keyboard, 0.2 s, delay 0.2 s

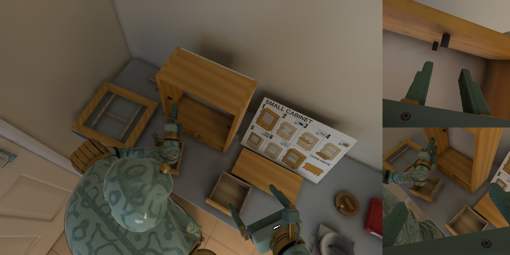R 156 630 83, -29 58 76, 92 -5 39, 110. L -79 926 522, 8 -14 99, -11 -99 -13, 36. Base. Camera 1181, -1 91 42, 100 1 0

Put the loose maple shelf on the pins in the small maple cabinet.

-
